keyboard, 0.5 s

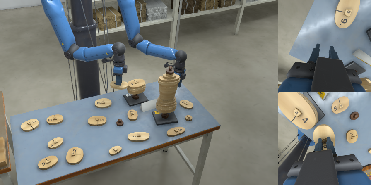R -89 995 1369, 0 100 0, -11 0 -99, 17. L 273 1098 1478, 0 100 0, -64 0 -77, 34. Base. Camera 1166, 2 62 79, 100 -3 0

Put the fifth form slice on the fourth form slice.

R> d91 r7 w45 q27 x17
